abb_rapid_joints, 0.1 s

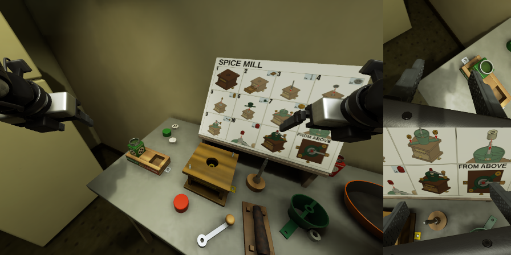R joints 99 72 -75 135 -107 92 69, 418 -274 1070, 61 -9 -79, -15 -99 0, 110. L joints 81 85 -56 134 -109 95 66, 397 362 1066, 57 23 -79, 37 -93 0, 61. Torso joints 379. Base. Camera 127 8 1269, 81 7 -58, 9 -100 0
T_ROB_R: MoveAbsJ [99.1,72.1,-74.8,134.7,-107.3,91.7,68.6], vmax, fine, tool0;
T_ROB_R: g_MoveTo 110.0;
T_ROB_L: MoveAbsJ [80.8,84.7,-56.2,134.0,-109.0,94.6,66.2], vmax, fine, tool0;
T_ROB_L: g_MoveTo 61.2;
Set_torso [379.0];
Set_base [0.0,0.0,0.0];

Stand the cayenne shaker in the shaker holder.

T_ROB_R: MoveAbsJ [98.8,74.1,-74.4,135.1,-106.5,90.2,66.2], vmax, fine, tool0;
T_ROB_L: MoveAbsJ [80.8,84.7,-56.2,134.1,-109.0,94.6,66.3], vmax, fine, tool0;
Set_base [0.1,-0.1,0.0];
